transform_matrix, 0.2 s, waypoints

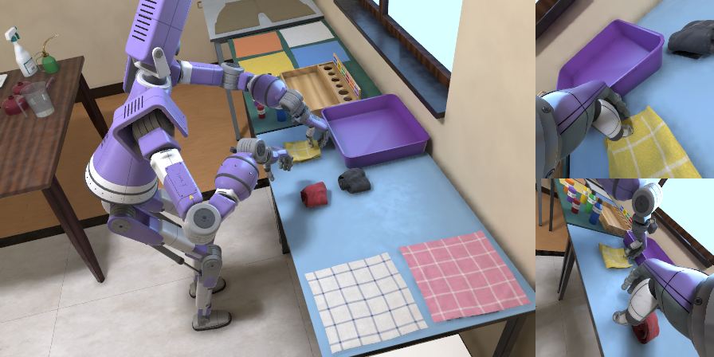R 412 -141 863, 5 4 -100, 74 67 6, 46, tips 15 16 124, 21 77 125, 4 77 125, -13 78 122. L 602 45 793, -13 1 -99, -99 7 13, 17, tips 15 -31 124, 21 -63 125, 4 -63 125, -13 -63 122. Base. Camera 278 -1318 1876, 6 75 -66, 97 -20 -13
right matrix: -0.667 0.743 0.050 0.412 0.745 0.666 0.039 -0.141 -0.004 0.063 -0.998 0.863; gripper: 0.046; thumb: 0.015 0.016 0.124; index: 0.021 0.077 0.125; middle: 0.004 0.077 0.125; ring: -0.013 0.078 0.122
left matrix: -0.070 -0.989 -0.132 0.602 -0.998 0.069 0.011 0.045 -0.002 0.132 -0.991 0.793; gripper: 0.017; thumb: 0.015 -0.031 0.124; index: 0.021 -0.063 0.125; middle: 0.004 -0.063 0.125; ring: -0.013 -0.063 0.122
base: 0.000 0.000 0.000

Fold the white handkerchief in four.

right matrix: -0.667 0.743 0.050 0.412 0.745 0.666 0.039 -0.142 -0.004 0.063 -0.998 0.863; gripper: 0.047
left matrix: -0.070 -0.997 -0.033 0.606 -0.998 0.070 -0.002 0.045 0.004 0.033 -0.999 0.792; gripper: 0.026; thumb: 0.015 -0.027 0.124; index: 0.021 -0.067 0.125; middle: 0.004 -0.067 0.125; ring: -0.013 -0.067 0.122
